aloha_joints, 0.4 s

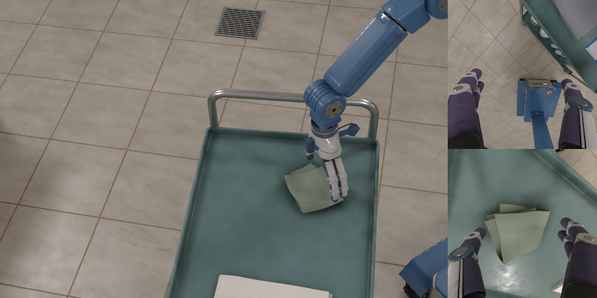R joints 139 12 86 -6 -51 -86, 597 -284 869, 2 7 -100, 14 99 7, 124, tips 0 -71 146, 12 70 147, -12 69 147. L joints 124 0 66 0 -57 90, 659 225 826, 0 0 -100, 0 -100 0, 126, tips 0 75 145, 12 -74 147, -12 -74 147. Torso joints 599. Camera 1274 558 2261, -29 -57 -77, -85 52 -7
[2.164, 0.000, 1.155, 0.000, -0.994, 1.571, 1.00, 0.000, 0.075, 0.145, 0.012, -0.074, 0.147, -0.012, -0.074, 0.147, 2.431, 0.201, 1.500, -0.100, -0.892, -1.505, 0.98, 0.000, -0.071, 0.146, 0.012, 0.070, 0.147, -0.012, 0.069, 0.147, 0.599]

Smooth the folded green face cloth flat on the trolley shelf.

[2.164, 0.000, 1.154, 0.000, -0.994, 1.571, 1.00, 0.000, 0.075, 0.145, 0.012, -0.074, 0.147, -0.012, -0.074, 0.147, 2.397, 0.202, 1.507, -0.097, -0.852, -1.510, 0.98, 0.000, -0.071, 0.145, 0.012, 0.070, 0.147, -0.012, 0.070, 0.147, 0.599]
